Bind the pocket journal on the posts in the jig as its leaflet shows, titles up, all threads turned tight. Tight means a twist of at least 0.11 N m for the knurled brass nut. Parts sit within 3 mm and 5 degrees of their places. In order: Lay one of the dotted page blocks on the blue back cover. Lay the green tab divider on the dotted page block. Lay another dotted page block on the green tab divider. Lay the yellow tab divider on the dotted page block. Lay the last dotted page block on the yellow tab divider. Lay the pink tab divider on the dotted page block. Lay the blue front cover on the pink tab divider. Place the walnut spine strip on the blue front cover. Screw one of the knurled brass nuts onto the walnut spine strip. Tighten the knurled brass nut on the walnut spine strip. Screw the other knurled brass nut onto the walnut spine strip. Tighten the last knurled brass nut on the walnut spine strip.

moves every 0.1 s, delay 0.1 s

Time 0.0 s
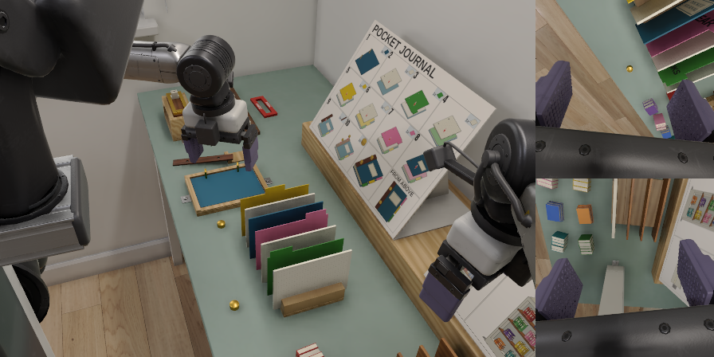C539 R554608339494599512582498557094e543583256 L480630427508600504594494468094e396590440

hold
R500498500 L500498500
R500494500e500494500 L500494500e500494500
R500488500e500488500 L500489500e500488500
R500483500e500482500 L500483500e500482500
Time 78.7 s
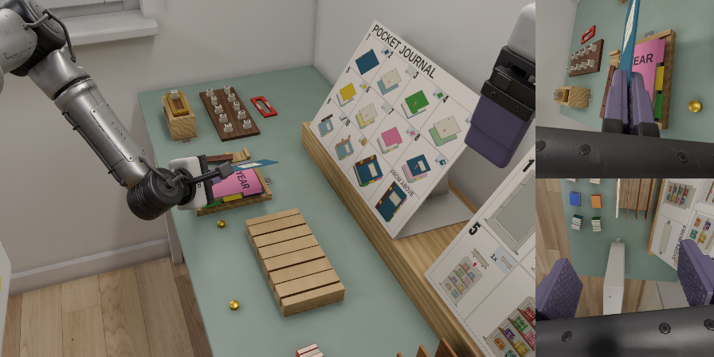C539 R554558339494599512582498557094e543533256 L473658453551531580515588456002e404581439

L485527531518500506500
L487527528516500506500e512525492
L491525520510500504500
L496521512505499502500
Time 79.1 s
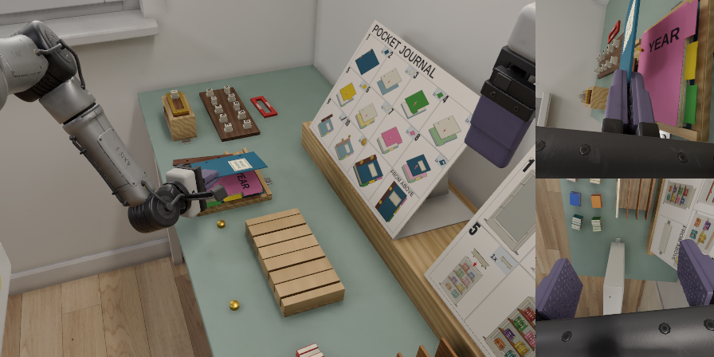C539 R554558339494599512582498557094e543533256 L468669466550515585507597478002e408591436

L498514505
L499505501
hold
hold
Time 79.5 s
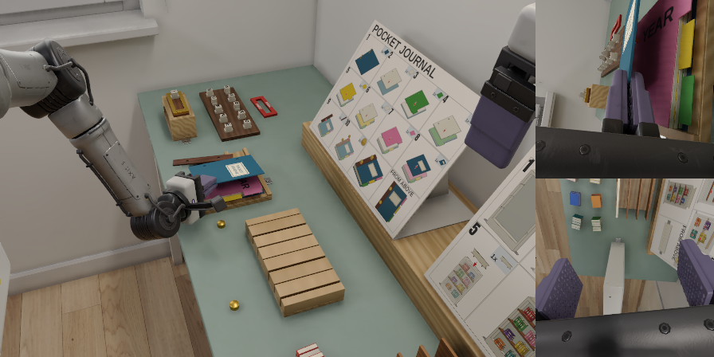C539 R554558339494599512582498557094e543533256 L467674467549514586506598480002e409594434

hold
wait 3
L500502500
L500503500500501499500
L500505499
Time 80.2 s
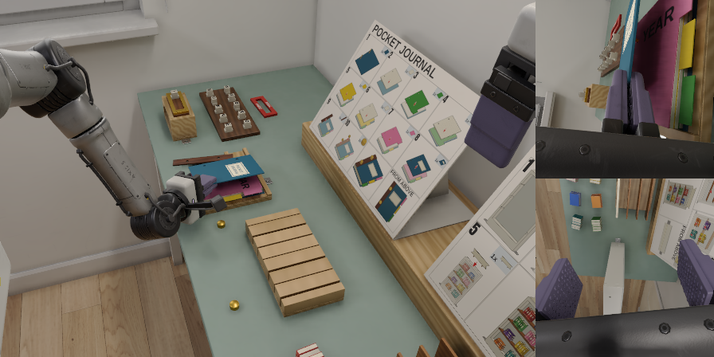C539 R554558339494599512582498557094e543533256 L467674468549514586507598480002e409594434

L500505499
L501505500
L501505500
L500505500
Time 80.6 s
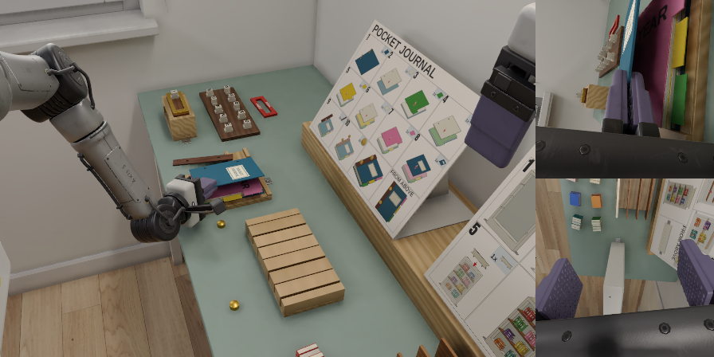C539 R554558339494599512582498557094e543533256 L467676468550514586507598480002e410596433

L500504499
hold
L500501499
hold
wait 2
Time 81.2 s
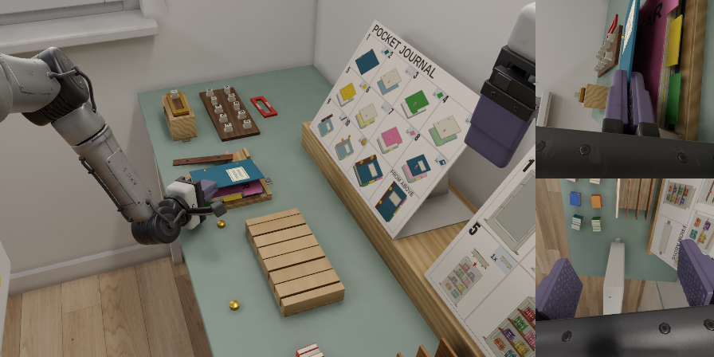C539 R554558339494599512582498557094e543533256 L467677467550514586507598480002e410597433

hold
L500501499
hold
hold
hold
L500500499500500500511
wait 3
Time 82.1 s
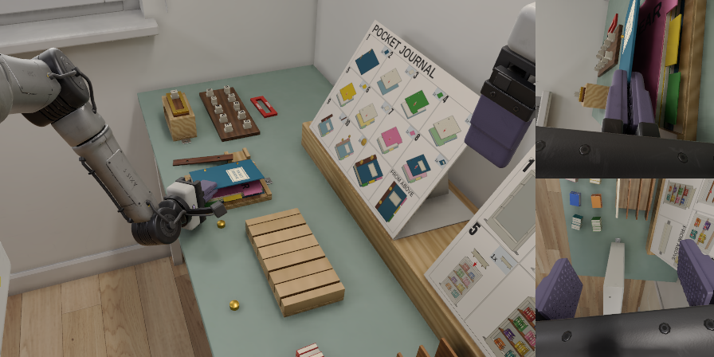C539 R554558339494599512582498557094e543533256 L467677467549514586507598481006e410597433

L500500500
hold
L498500496
L493500488
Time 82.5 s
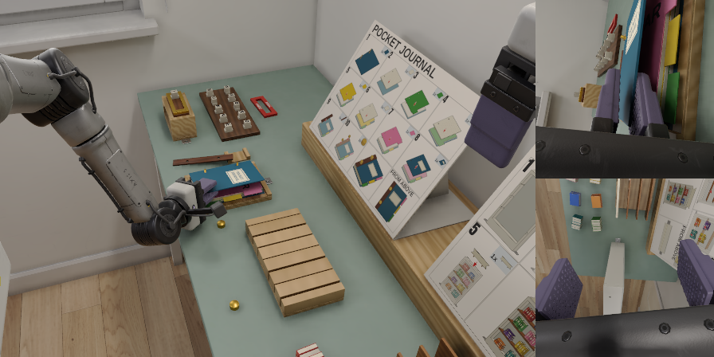C539 R554558339494599512582498557094e543533256 L467677467550514586507598480013e410597433

L488500480
L485500475
L486494476497500500500
L489484481492501500500
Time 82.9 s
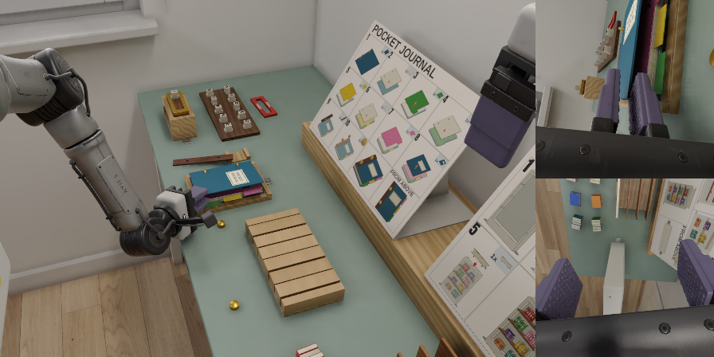C539 R554558339494599512582498557094e543533256 L462677457550515586507597479013e407596433

L494474491488501499500
L498470499484502498500
L502475506481502498504
L504485511481502499500
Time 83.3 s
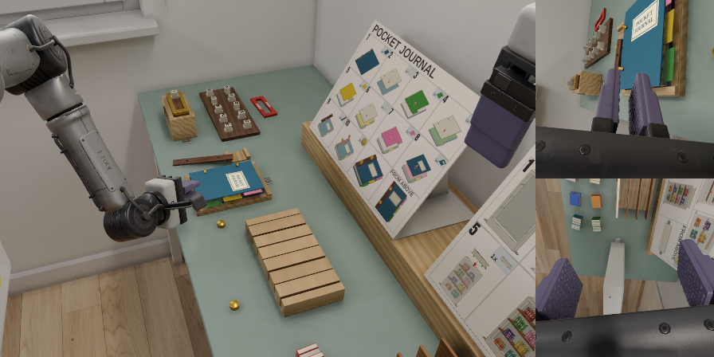C539 R554558339494599512582498557094e543533256 L460666456552532579508591458013e401581438

L505494515481502499507
L504499516481502498500
L504500517481502498503
L504500517481502499500
